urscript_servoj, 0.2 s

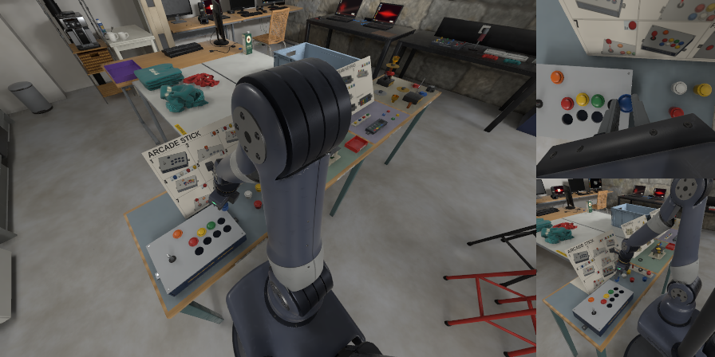R joints -5 18 118 16 28 142, 416 62 125, 28 15 -95, 51 -86 1, 23. Torso joints 510. Camera 7 114 711, 55 -33 -77, -51 -86 0
servoj([-0.0910, 0.3156, 2.0618, 0.2786, 0.4829, 2.4700])
rq_move(202)
set_torso([0.510])

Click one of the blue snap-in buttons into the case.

servoj([-0.1695, 0.3165, 2.1174, 0.3467, 0.4371, 2.3884])
rq_move(220)
